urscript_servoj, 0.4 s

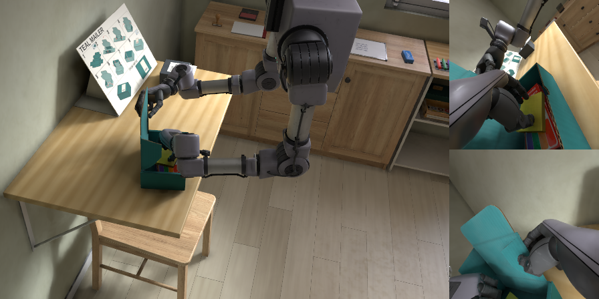R joints -5 8 83 -89 51 154, 456 -81 1141, 2 92 -38, 99 4 14, 2, tips 16 42 121, 22 60 125, 5 57 123, -12 43 56, -28 40 51. L joints -11 -7 95 -135 68 83, 376 1 1049, 28 -19 -94, -18 95 -24, 31, tips 15 -24 124, 23 -70 125, 5 -70 125, -11 -41 66, -27 -38 59. Torso joints 739. Base. Camera 306 1209 2133, -7 -75 -66, -100 1 10
servoj([-0.0842, 0.1312, 1.4475, -1.5550, 0.8896, 2.6937]) # right
rq_move(250) # right
set_thumb([0.016, 0.042, 0.121]) # right
set_index([0.022, 0.060, 0.125]) # right
set_middle([0.005, 0.057, 0.123]) # right
set_ring([-0.012, 0.043, 0.056]) # right
set_little([-0.028, 0.040, 0.051]) # right
servoj([-0.1874, -0.1263, 1.6660, -2.3618, 1.1842, 1.4549]) # left
rq_move(172) # left
set_thumb([0.015, -0.024, 0.124]) # left
set_index([0.023, -0.070, 0.125]) # left
set_middle([0.005, -0.070, 0.125]) # left
set_ring([-0.011, -0.041, 0.066]) # left
set_little([-0.027, -0.038, 0.059]) # left
set_torso([0.739])
set_base([0.000, 0.000, 0.0000])

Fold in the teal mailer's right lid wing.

servoj([-0.1071, 0.1809, 1.4578, -1.5010, 0.8939, 2.6828]) # right
rq_move(232) # right
set_thumb([0.015, 0.037, 0.120]) # right
set_index([0.022, 0.064, 0.124]) # right
set_middle([0.005, 0.062, 0.122]) # right
set_ring([-0.012, 0.042, 0.056]) # right
set_little([-0.027, 0.040, 0.051]) # right
servoj([-0.1917, -0.1241, 1.6402, -2.3424, 1.1696, 1.4360]) # left
rq_move(158) # left
set_thumb([0.019, -0.019, 0.125]) # left
set_index([0.022, -0.070, 0.125]) # left
set_ring([-0.012, -0.041, 0.065]) # left
set_base([0.000, 0.000, -0.0001])
